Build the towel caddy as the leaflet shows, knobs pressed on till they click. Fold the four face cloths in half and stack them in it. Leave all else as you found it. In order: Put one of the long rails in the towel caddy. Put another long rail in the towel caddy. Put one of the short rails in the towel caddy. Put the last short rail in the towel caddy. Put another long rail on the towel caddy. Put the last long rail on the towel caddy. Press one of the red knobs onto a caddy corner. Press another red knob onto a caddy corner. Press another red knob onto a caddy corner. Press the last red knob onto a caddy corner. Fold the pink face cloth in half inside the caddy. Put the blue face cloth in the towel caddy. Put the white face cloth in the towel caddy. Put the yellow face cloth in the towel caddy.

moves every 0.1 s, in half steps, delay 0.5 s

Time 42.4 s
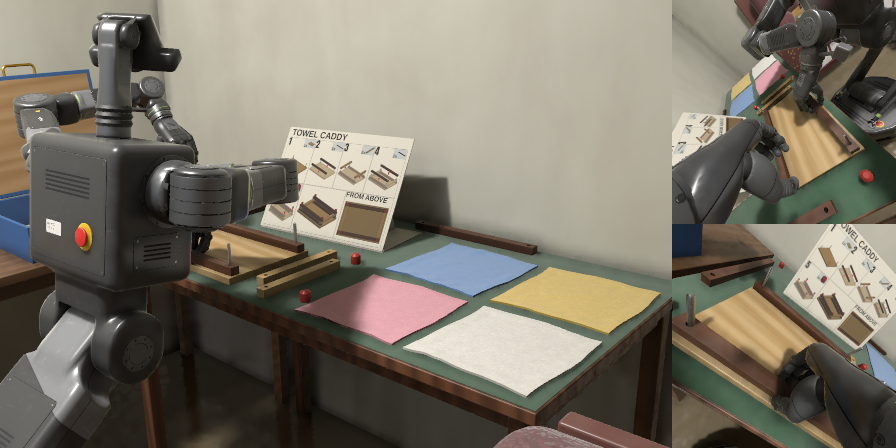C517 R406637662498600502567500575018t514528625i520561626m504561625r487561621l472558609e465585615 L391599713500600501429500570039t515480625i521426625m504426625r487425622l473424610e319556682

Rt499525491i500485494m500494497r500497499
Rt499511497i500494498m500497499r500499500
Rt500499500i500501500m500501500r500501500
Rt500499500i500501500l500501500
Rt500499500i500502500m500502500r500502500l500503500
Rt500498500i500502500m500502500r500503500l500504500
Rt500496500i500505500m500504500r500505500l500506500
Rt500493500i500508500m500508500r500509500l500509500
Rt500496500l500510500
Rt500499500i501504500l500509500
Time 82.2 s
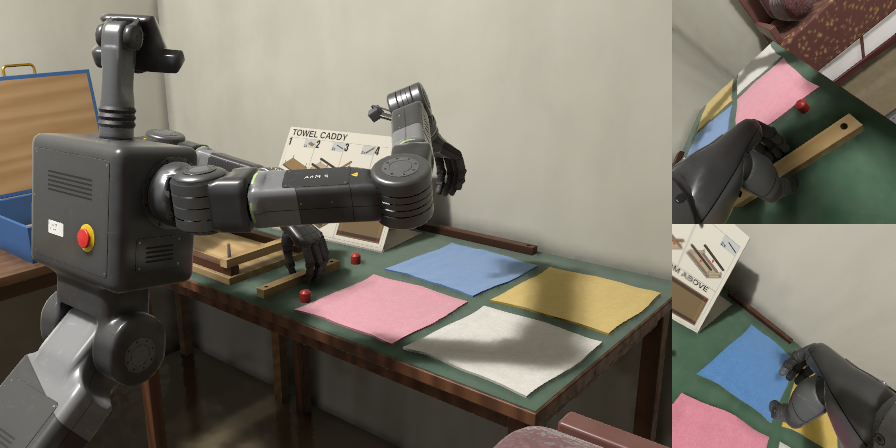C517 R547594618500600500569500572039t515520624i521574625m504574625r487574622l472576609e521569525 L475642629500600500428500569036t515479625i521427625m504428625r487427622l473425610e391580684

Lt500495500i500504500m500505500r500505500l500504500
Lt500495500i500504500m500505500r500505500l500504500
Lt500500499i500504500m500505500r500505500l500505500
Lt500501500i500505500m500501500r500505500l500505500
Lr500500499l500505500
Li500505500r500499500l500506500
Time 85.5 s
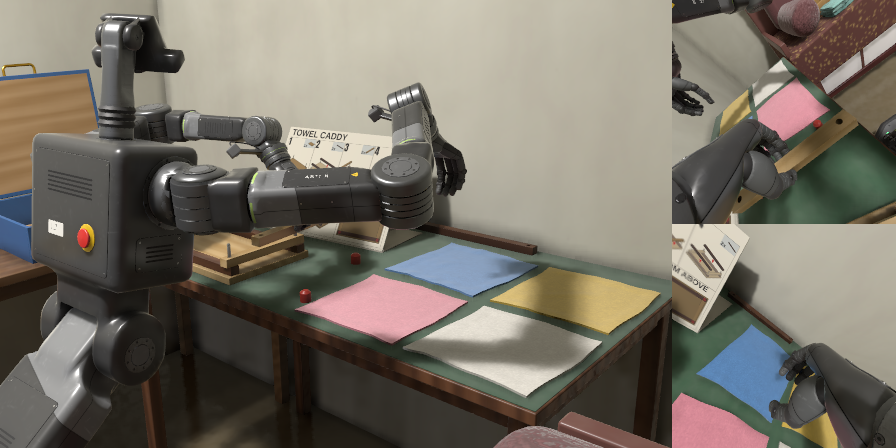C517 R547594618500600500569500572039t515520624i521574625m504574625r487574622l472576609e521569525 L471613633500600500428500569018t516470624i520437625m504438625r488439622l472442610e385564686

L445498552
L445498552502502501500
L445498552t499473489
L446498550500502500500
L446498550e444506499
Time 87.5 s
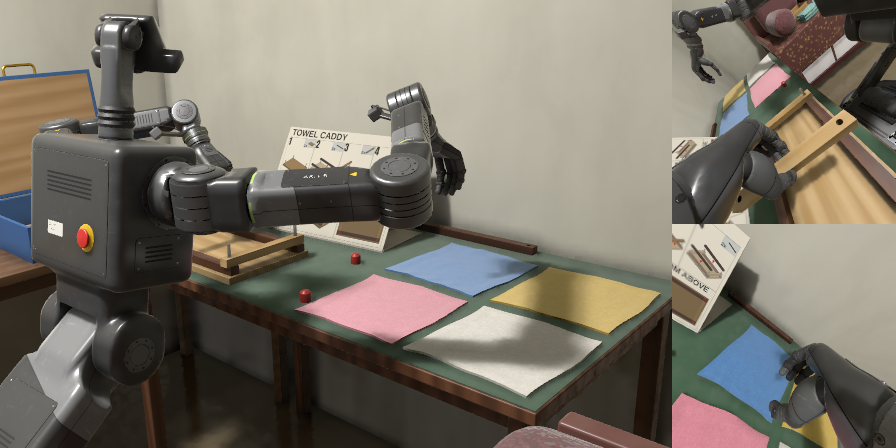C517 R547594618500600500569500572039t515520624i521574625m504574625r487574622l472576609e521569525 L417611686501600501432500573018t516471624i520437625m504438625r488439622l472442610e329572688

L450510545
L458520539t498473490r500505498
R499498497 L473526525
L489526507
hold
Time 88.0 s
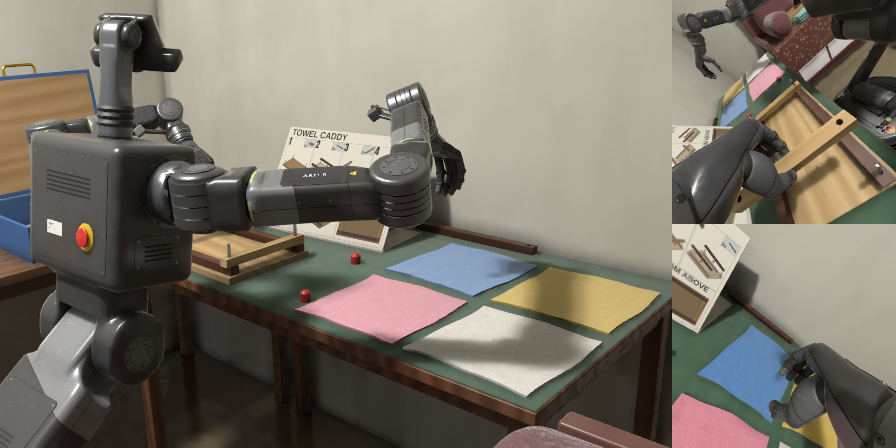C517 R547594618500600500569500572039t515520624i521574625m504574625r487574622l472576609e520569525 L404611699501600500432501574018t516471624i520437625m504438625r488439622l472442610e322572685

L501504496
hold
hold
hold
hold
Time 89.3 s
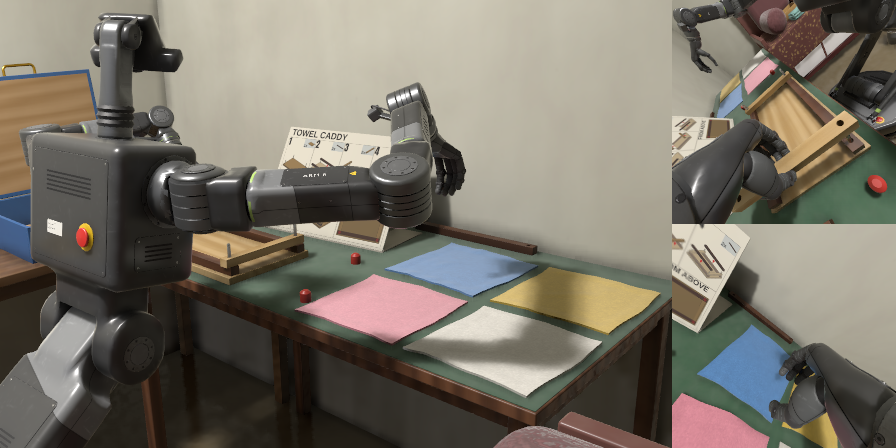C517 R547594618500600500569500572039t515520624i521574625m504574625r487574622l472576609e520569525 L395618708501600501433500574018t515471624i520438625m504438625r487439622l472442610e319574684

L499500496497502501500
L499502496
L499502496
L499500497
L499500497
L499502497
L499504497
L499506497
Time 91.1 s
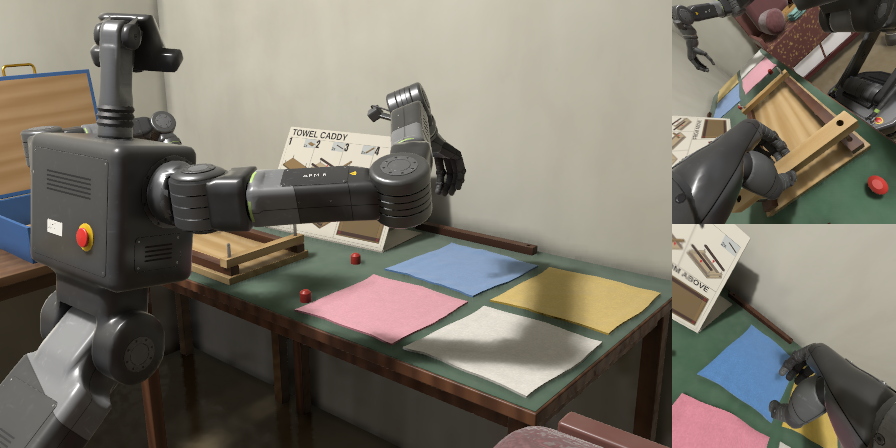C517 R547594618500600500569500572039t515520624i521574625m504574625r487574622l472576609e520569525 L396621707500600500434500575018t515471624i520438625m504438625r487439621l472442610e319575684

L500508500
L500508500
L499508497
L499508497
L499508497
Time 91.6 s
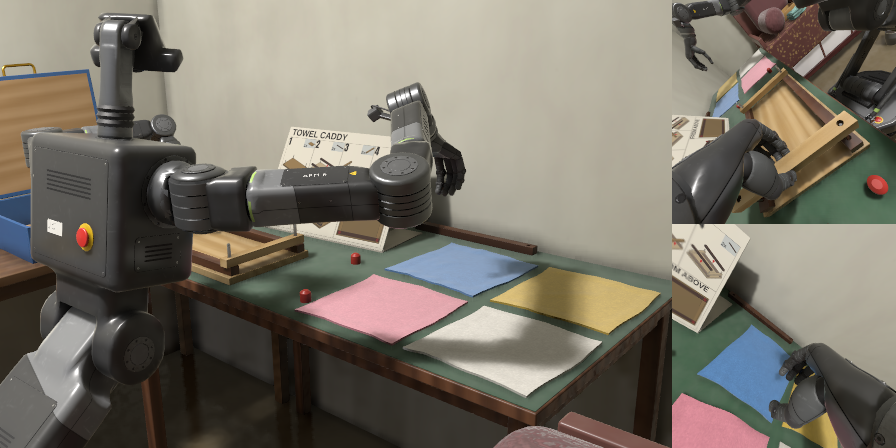C517 R547594618500600500569500572039t515520624i521574625m504574625r487574622l472576609e520569525 L396624707500600500433500575018t515471624i520438625m504438625r487439621l472442610e319575684

L501508498
L501508498
L499508497
L499508497e503496503
L499510497
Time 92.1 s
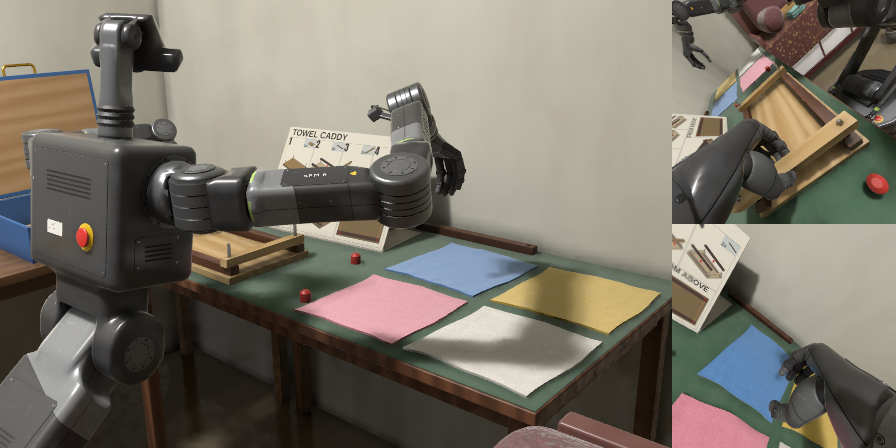C517 R547594618500600500569500572039t515520624i521574625m504574625r487574622l472576609e520569525 L396626707500600500433500575018t515471624i520438625m504438625r487439621l472442610e319576684

L500508500
L498508499
L499508497
L499508497
L501508498
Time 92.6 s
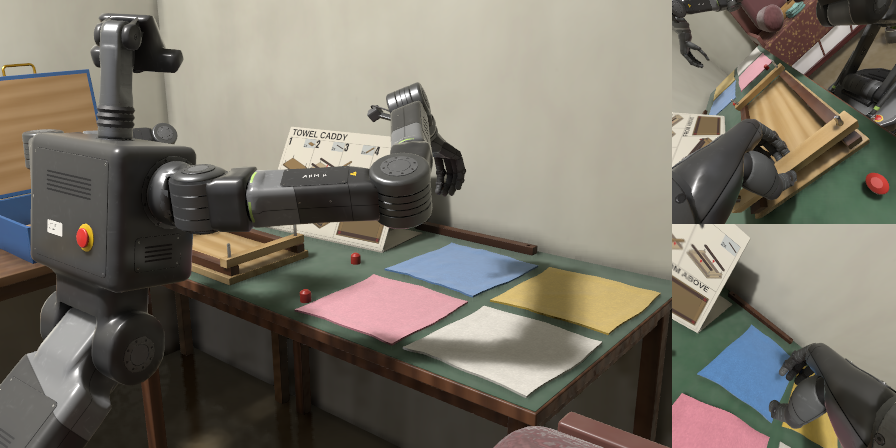C517 R547594618500600500569500572039t515520624i521574625m504574625r487574622l472576609e521569525 L396629707500600500433500575018t515471624i520438625m504438625r487439621l472442610e319577684

L500508500
L499508497
L499498497
hold
hold
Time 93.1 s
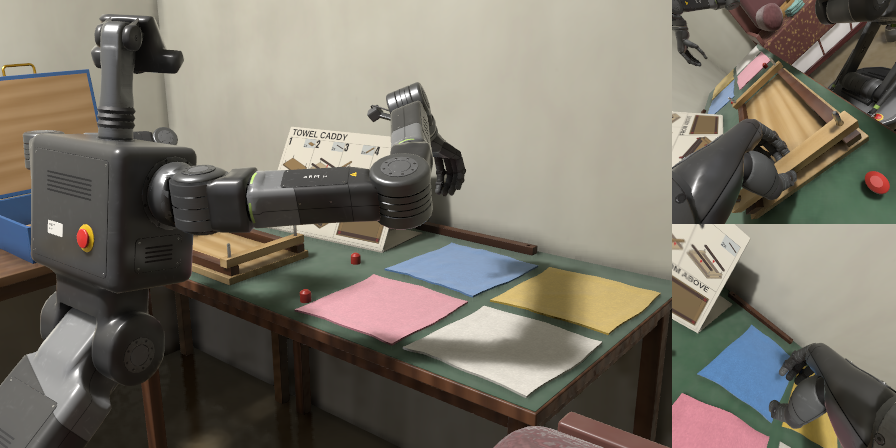C517 R547594618500600500569500572039t515520624i521574625m504574625r487574622l472576609e521569525 L396632707500600500433500575018t515471624i520438625m504438625r487439621l472442610e319577684

hold
hold
hold
Lt499484495i501509497m500504498r500502499
Lt500498500i500501500m500501500r500501500
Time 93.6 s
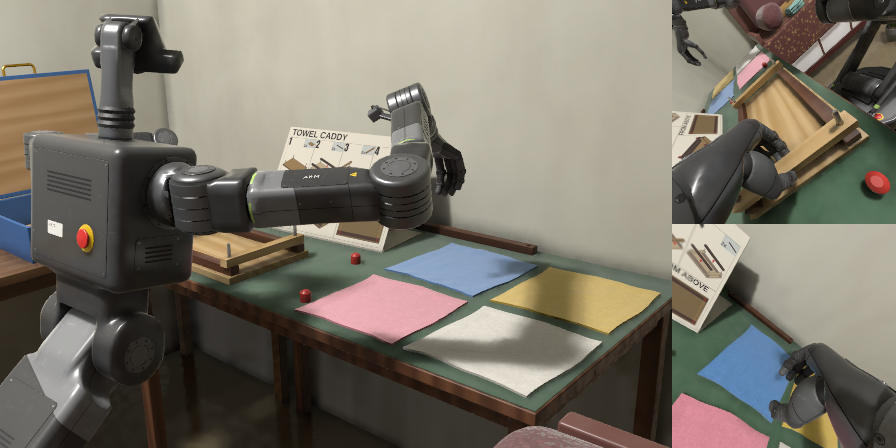C517 R547594618500600499569500572039t515520624i521574625m504574625r487574622l472576609e521569526 L396633707500600500433500575018t515471624i520438625m504439625r487439621l472442610e320577685

Lt500501500i500499500m500499500r500499500l500499500
Lt500501500i499498500m500498500r500498500l500498500
Lt500501500i500498500m500498500r500497500l500497500
Lt500502500i500497500m500497500r500497500l500496500
Lt500507500i500492500m500492500r500490500l500490500
Li501492500m500491500r500490500l501489500
Lt500504500l501491500
Ll500493499
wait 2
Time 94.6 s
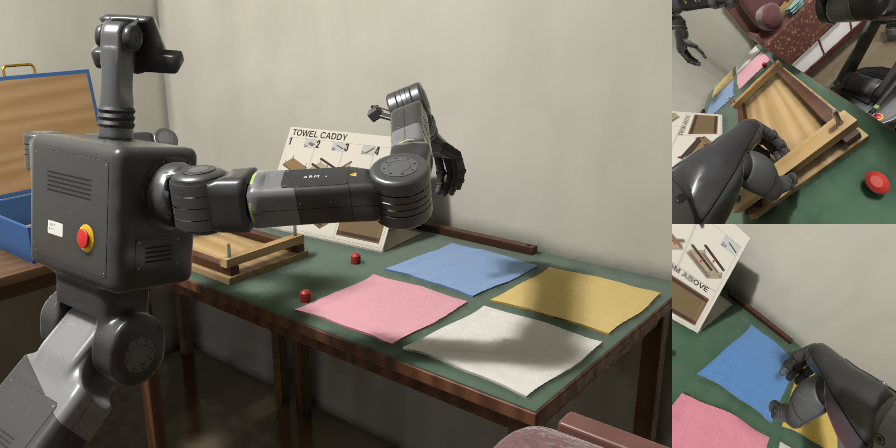C517 R547594618500600500569500572039t515520624i521574625m504574625r487574622l472576609e521569525 L396633707500600500434500575025t515475625i520434625m504435625r487436621l472438610e319577684

L500488500t500499500r501500500l500499500
L500470500
L501454498
L499450497
L499458497
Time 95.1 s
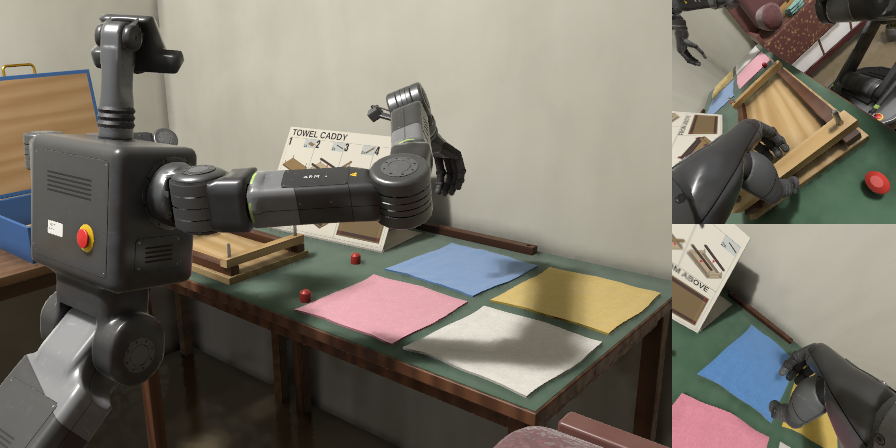C517 R547594618500600500569500572039t515520624i521574625m504574625r487574622l472576609e521569525 L396633707500600500434500575038t515480625i521427625m504427625r487426622l473425609e319577684

L498476499
hold
hold
hold
L504466501500488500500
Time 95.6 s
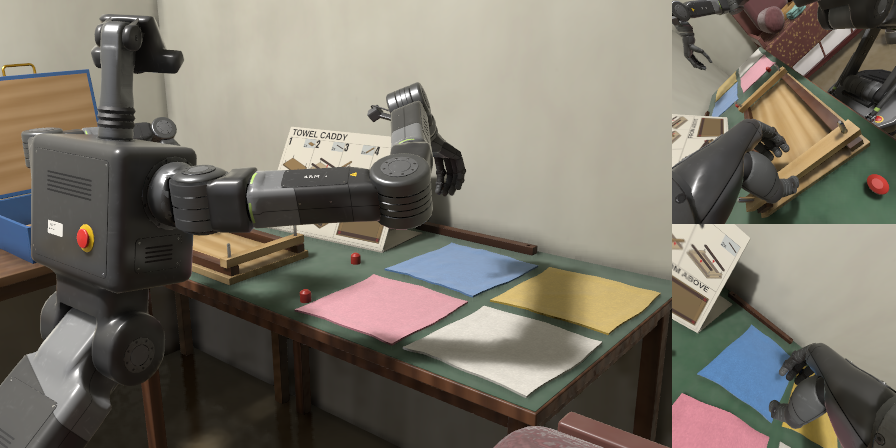C517 R547594618500600500569500572039t515520624i521574625m504574625r487574622l472576609e521569525 L396624707500600500433500575037t515479625i521427625m504427625r488426621l473425609e319576684

L506436506500476500500
L506432513500468500500
L506452514500464500500
L507468517500462500500
L505478516500462500500
L505484516500462500500e484490491
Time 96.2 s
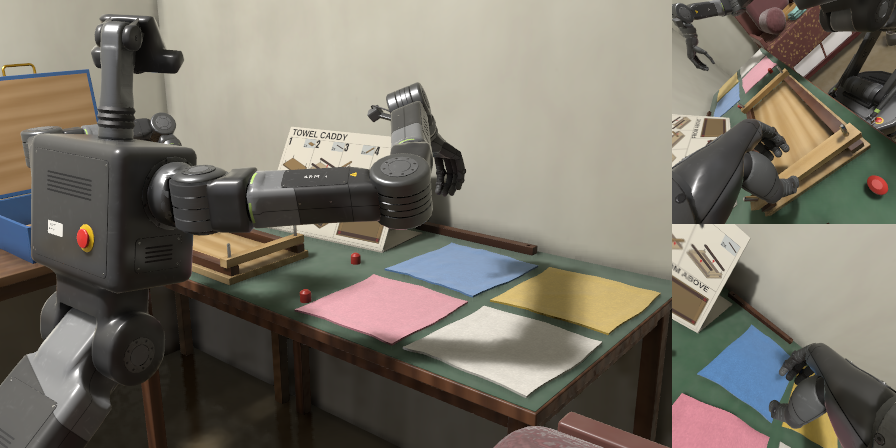C517 R547594618500600499569500572039t515520624i521574625m504574625r487574622l472576609e521569525 L396621707500600500431500573037t515479625i521427625m504427625r488426621l473425609e319575684

L505488516500462500500
L503490518500462500500
L503494518500462500500
L505494518502462501500
L503494516502462501500
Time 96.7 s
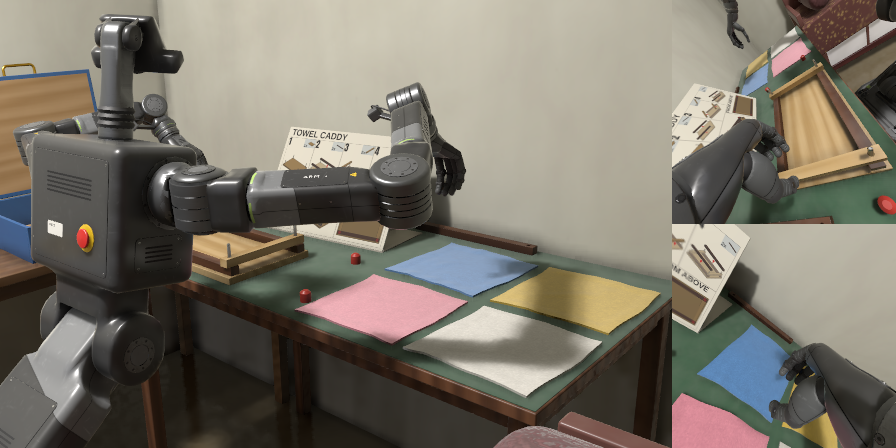C517 R547594618500600500569500572039t515520624i521574625m504574625r487574622l472576609e521569525 L398609711500600500412500548037t515479625i521427625m504427625r488426621l473425609e316572683

L503496516501462498500
L503496518501462498500
L503496518500462500500
L503496518500462500500
L505496516502462501500
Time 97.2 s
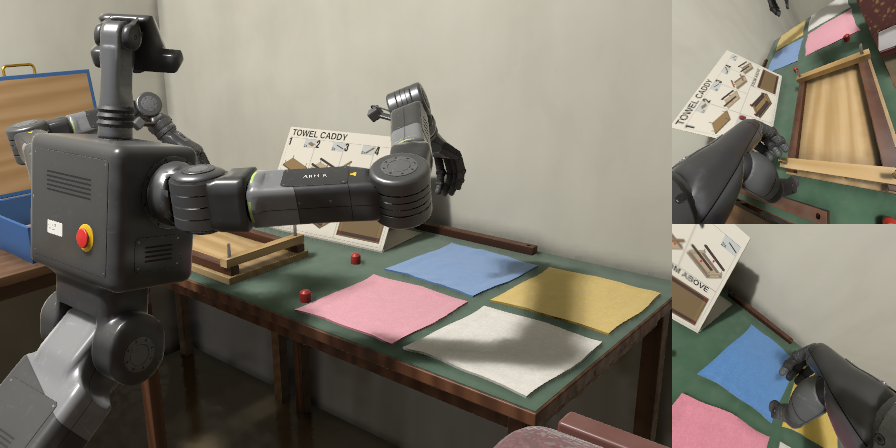C517 R547594618500600500569500572039t515520624i521574625m504574625r487574622l472576609e521569525 L399607716500600499401500515037t515479625i521427625m504427625r488426621l473425609e313571681

L505496516502462501500
L503496516500462500500
L503498516500462500500
L503498518500462500500
L505496516500462500500e505490504
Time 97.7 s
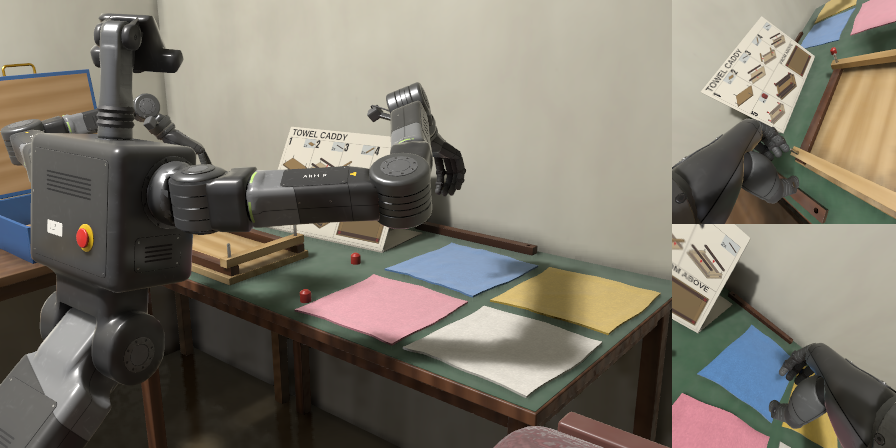C517 R547594618500600500569500572039t515520624i521574625m504574625r487574622l472576609e521569525 L400607721500600499402500481037t515479625i521427625m504427625r488426621l473425609e311571680

L505496516500462500500
L505494516502462501500
L504498514502468501500
L503500511502476501500
L501500504500488500500
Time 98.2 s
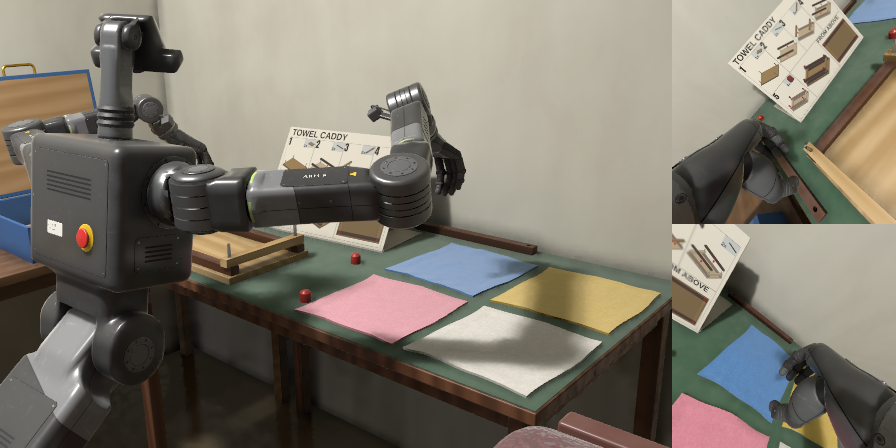C517 R547594618500600500569500572039t515520624i521574625m504574625r487574622l472576609e521569525 L401607726500600499414499449037t515479625i521427625m504427625r488426621l473425609e311571680

L500498500
hold
hold
L502500507500484500500
L505502516500470500500
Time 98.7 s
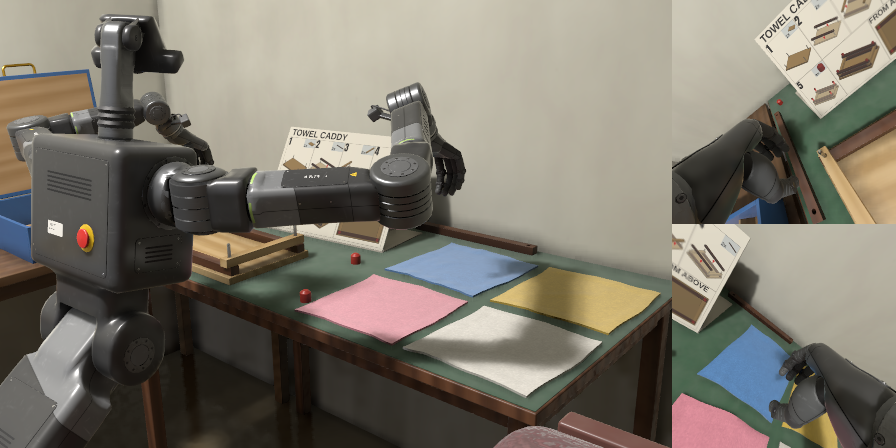C517 R547594618500600500569500572039t515520624i521574625m504574625r487574622l472576609e521569526 L402607731500600500433500426037t515479625i521427625m504427625r488426621l473425609e314569682

L508502520500462500500
L508502520500462500500
L508502520502462501500
L508502520502462501500
L508502520500462500500
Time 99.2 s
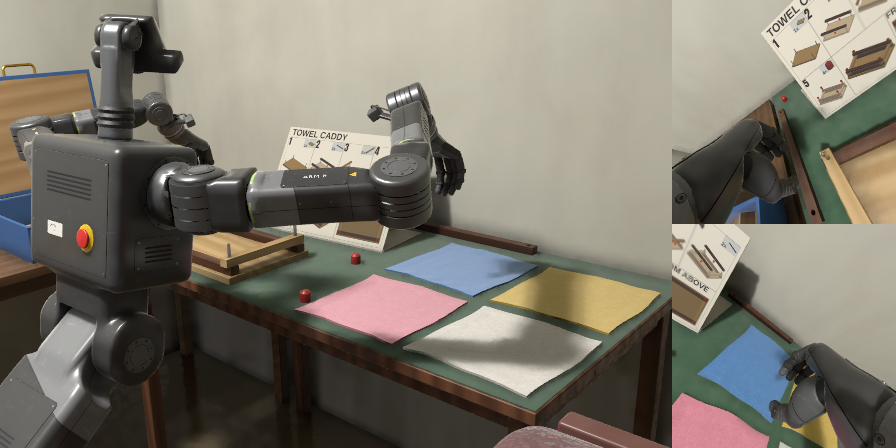C517 R547594618500600500569500572039t515520624i521574625m504574625r487574622l472576609e521569525 L403607732500600499439499420037t515479625i521427625m504427625r488426621l473425609e315569682

L506502521500462500500e537492514
L508502520502462501500e536486512
L508500520502462501500e544492514
L508500520500464500500e544498514
L508504520500462500500e544498512
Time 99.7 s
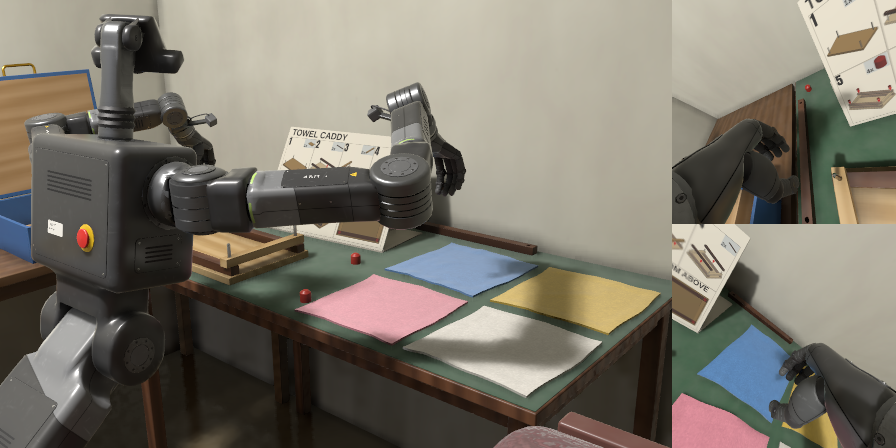C517 R547594618500600500569500572039t515520624i521574625m504574625r487574622l472576609e521569526 L405608738500600500470500405037t515479625i521427625m504427625r488426621l473425609e323568686

L508502521500462500500
L507502519500462500500
L507504519502462501500
L508506520502462501500
L508510521500462500500
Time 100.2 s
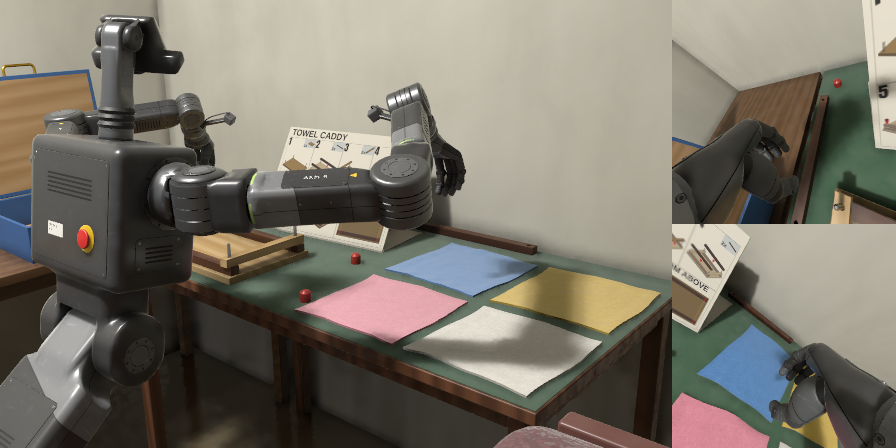C517 R547594618500600499569500572039t515520624i521574625m504574625r487574622l472576609e521570526 L407609743500600499503499400037t515479625i521427625m504427625r488426621l473425609e333567689

L508512521500462500500
L508516521500462500500
L508524520500464500500
L507540519502466501500e559514500
L507556519502470501500e556522497
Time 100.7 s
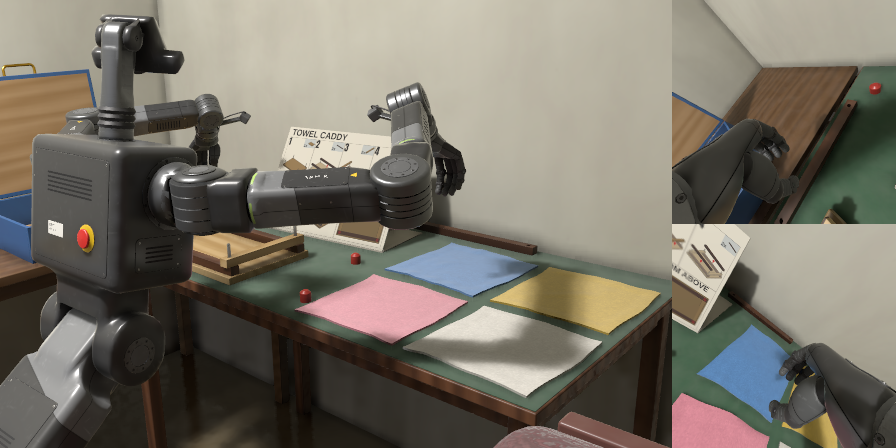C517 R547594618500600500569500572039t515520624i521574625m504574625r487574622l472576609e521570525 L410611749500600500537500407037t515479625i521427625m504427625r488426621l473425609e345566692

L505570516500478500500e547532496
L503574511500486500500e537536497
L500560506502492501500
L501538504502494501500
L500518500
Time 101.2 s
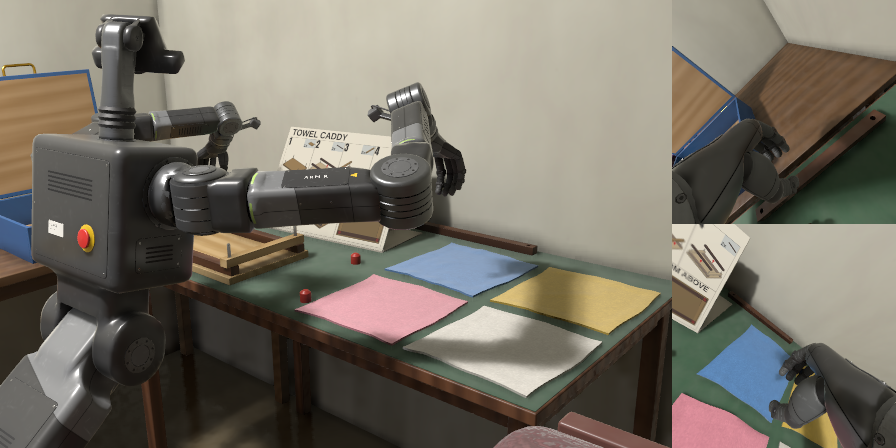C517 R547594618500600500569500572039t515520624i521574625m504574625r487574622l472576609e521569525 L412619754500600500564500423037t515479625i521427625m504427625r488426621l473425609e359569692

hold
L498498499
hold
hold
L499500497
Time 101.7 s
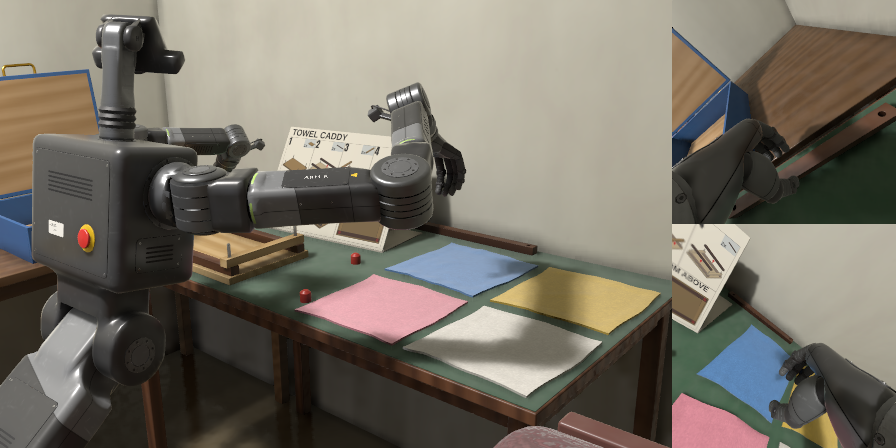C517 R547594618500600500569500572039t515520624i521574625m504574625r487574622l472576609e521570525 L413634757500600500572500431037t515479625i521427625m504427625r488426621l473425609e367576692

L499502497
L498506499
L498508499
L499510497i500501500m500501500r500501500
L499508497
L498508499
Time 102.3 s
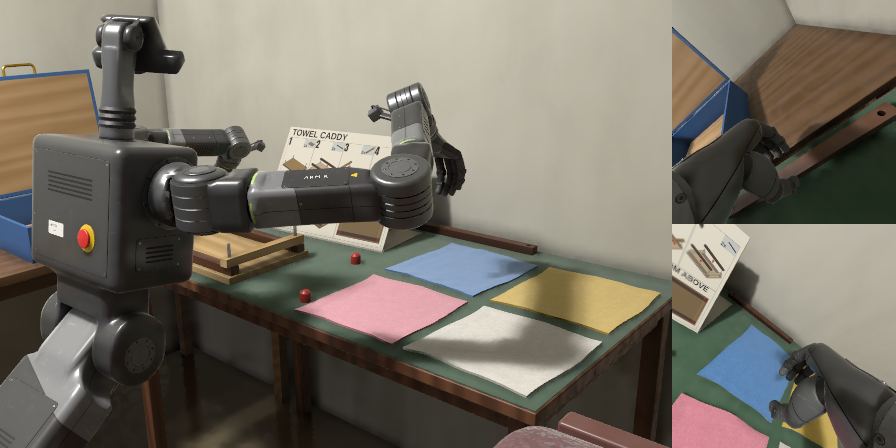C517 R547594618500600500569500572039t515520624i521574625m504574625r487574622l472576609e521569525 L413634757500600500572500431037t515479625i521427625m504427625r488426621l473425609e368576692

L498508499
L498510499t500499500l500501500
L499510497
L499510497
L499510497m500501500
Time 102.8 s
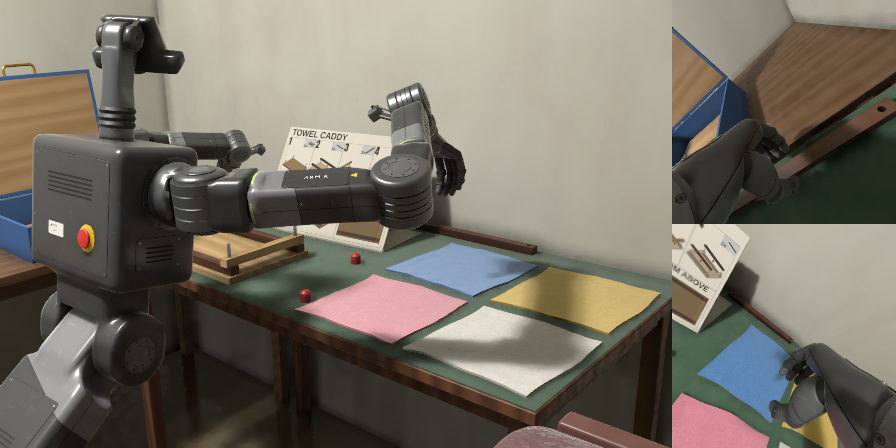C517 R547594618500600500569500572039t515520624i521574625m504574625r487574622l472576609e521570525 L413637757500600500572500431036t515479625i521428625m504428625r488427621l473425609e368578692

L498510499499500497500
L498510499
L496506499
L498504499
hold
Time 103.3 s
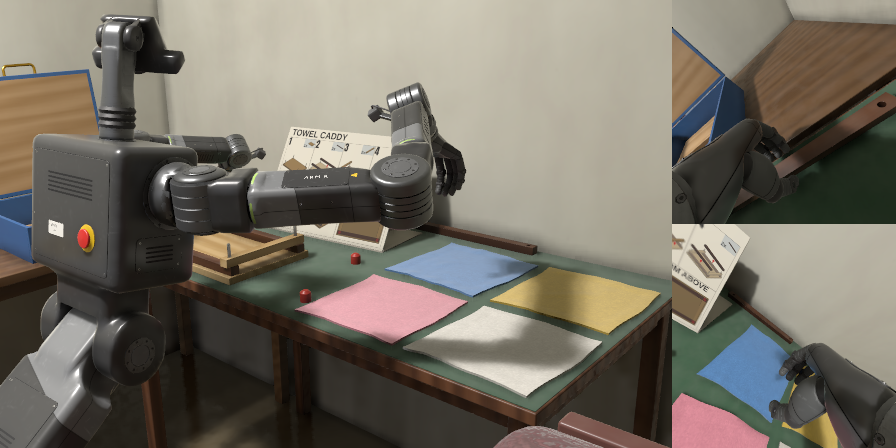C517 R547594618500600500569500572039t515520624i521574625m504574625r487574622l472576609e521570525 L413640757500600500572500431035t515478625i521428625m504428625r488427621l472425609e368579691

L499500497
hold
hold
hold
hold
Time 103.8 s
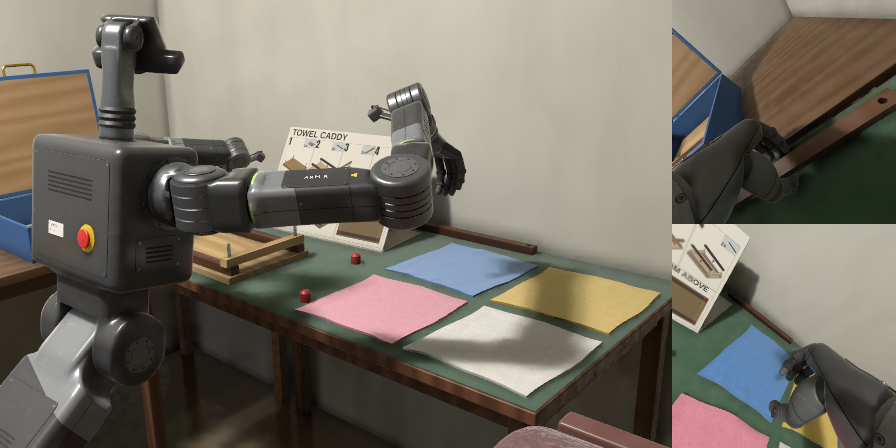C517 R547594618500600500569500572039t515520624i521574625m504574625r487574622l472576609e521569525 L413642757501600500572499431035t515478625i521428625m504429625r488427621l472425609e368581691

hold
L496498499
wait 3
Lt500495500i500504500m500505500r500505500l500505500
hold
Lt500495500i500504500m500505500r500505500l500505500
Lt500495500i500504500m500505500r500505500l500505500
Lt500495500i500504500m500505500r500505500l500505500
Lt499500500i500504500m500505500r500505500l500505500
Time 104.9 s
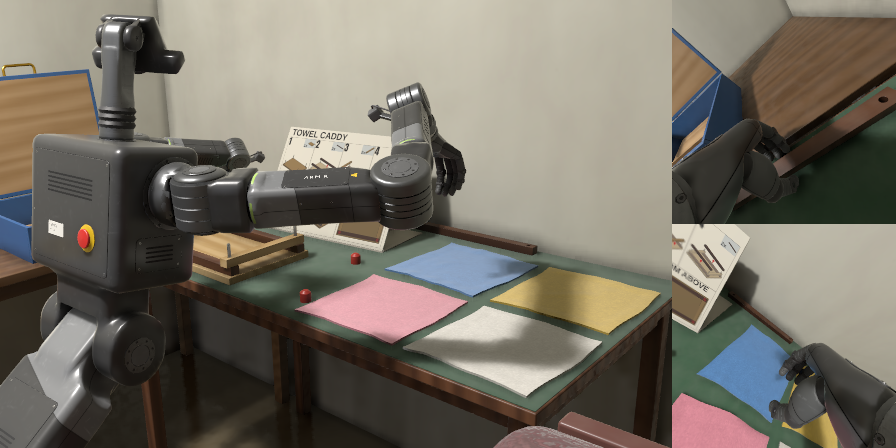C517 R547594618500600500569500572039t515520624i521574625m504574625r487574622l472576609e521570525 L413643757501600500572499431035t515478625i521428625m504429625r488427621l472425609e368581691

Lt500501500i500505500m500500499r500505500l500505500
Li500505500m500500499r499500500l500505500
Li500505500r500499500l500505500
Lt500492498i500502499m500502500r500501499l500502500
Lt501480494i500507497m500505499
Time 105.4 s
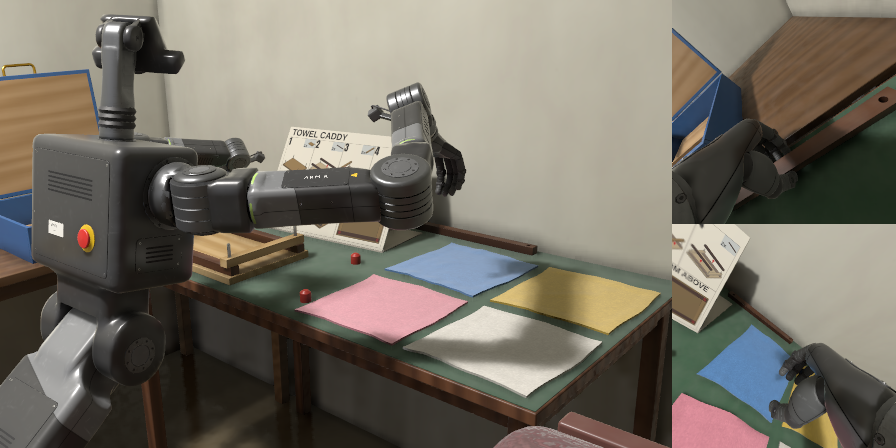C517 R547594618500600500569500572039t515520624i521574625m504574625r487574622l472576609e521570525 L413643757501600500572499431022t515472625i521434625m504436626r488435622l472433609e368581691

Lt503470490i499513495m500508498r500503499
Lt503469488i499516494m501508497r500504499
Lm501509497l500501500
Lt503471489i500517494m501509496
hold
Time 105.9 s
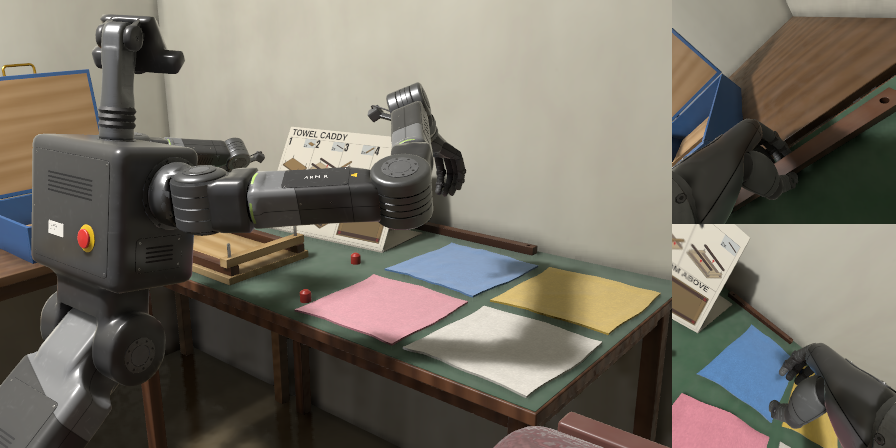C517 R547594618500600500569500572039t515520624i521574625m504574625r487574622l472576609e521570525 L413642757501600500572499431022t515474625i521438626m504436625r488437622l472440609e368581691

hold
L498482499
L497466497
L495446496
L494434492
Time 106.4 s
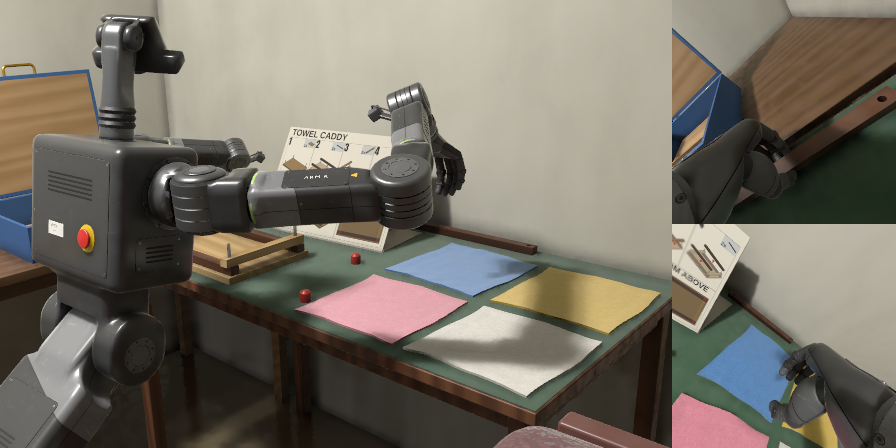C517 R547594618500600500569500572039t515520624i521574625m504574625r487574622l472576609e521570525 L413643757501600500572499431018t515471624i521438625m504437625r487437622l472441609e368581691

L492430485e482464503
L489436475500502500500e470464501
L483442463500504500500
L479452453499506502500
L477458448499506502500
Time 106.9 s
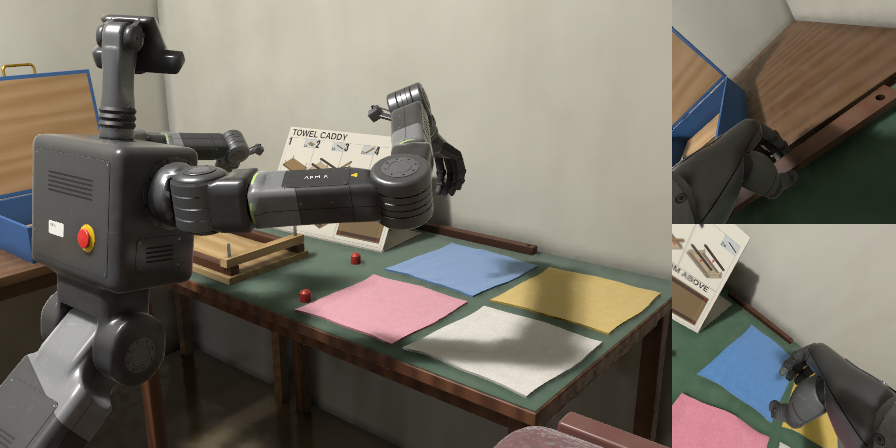C517 R547594618500600500569500572039t515520624i521574625m504574625r487574622l472576609e521570525 L412635757501600500572499431018t516471624i522438625m504438625r487438621l472441609e367578692

L477458446500506500500
L480460443500508500500
L483462442500512500500
L494470448498518499500
L505478453498524499500
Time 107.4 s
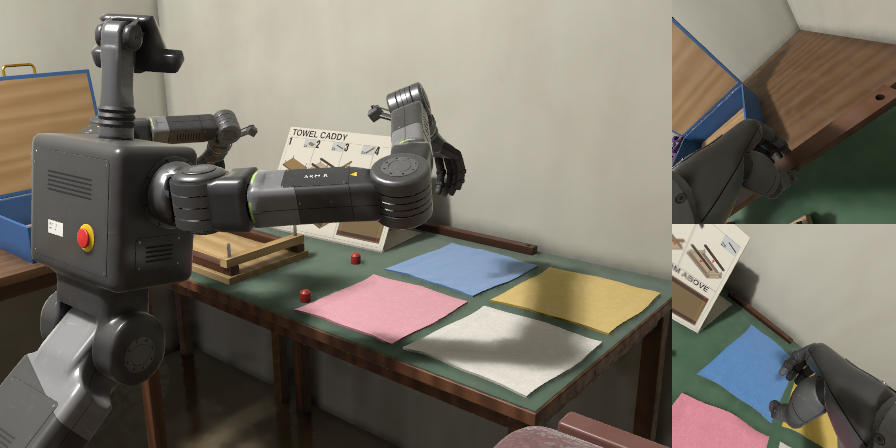C517 R547594618500600500569500572039t515520624i521574625m504574625r487574622l472576609e521569525 L409621748500600500570500429018t516471624i522438625m504438625r487438621l472441609e357570693

L512486462497528501500e484488497
L515490467499528502500t501471489r501504499
L517494472500528500500
L519496475500528500500
L519496475498528499500
